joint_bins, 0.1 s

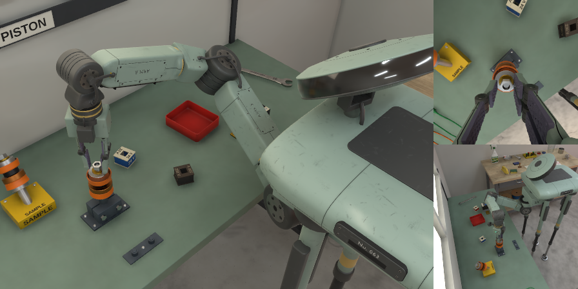R joints 15 115 -68 93 -62 108 132, 585 285 185, 0 0 -100, -69 -73 0, 28. Torso joints 597. Base. Camera -133 660 978, 50 -53 -69, -70 -71 4

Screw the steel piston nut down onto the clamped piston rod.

126 123 132 128 124 133 90 61 128 128 128 128
